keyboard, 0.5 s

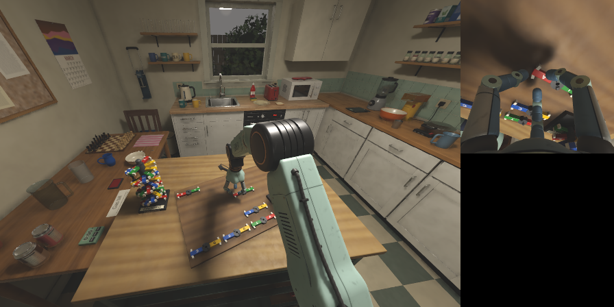R 26 616 553, 1 100 0, 90 -1 43, 34, tips 0 -25 146, 21 12 146, -21 12 146. Base. Head -25 35. Camera 1573, 0 57 82, 100 0 0

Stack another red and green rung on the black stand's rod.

> f6 e1
